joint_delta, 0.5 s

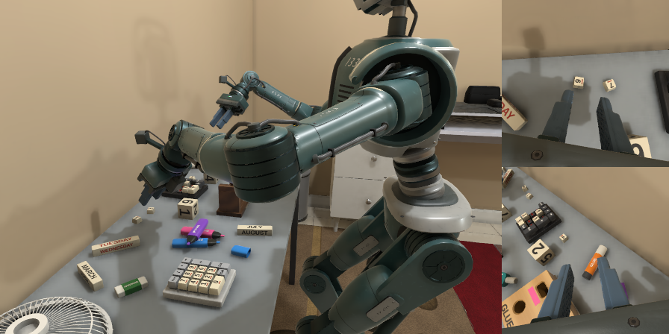R joints 30 42 -6 98 -100 82 -37, 535 -265 151, 43 63 -64, 82 -57 0, 29. L joints 75 52 -88 105 -127 53 45, 565 189 77, 59 -21 -78, -33 -94 1, 29. Torso joints 337. Base. Camera 183 864 426, 19 -92 -35, -98 -20 0

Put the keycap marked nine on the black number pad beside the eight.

L486494501497463515549500
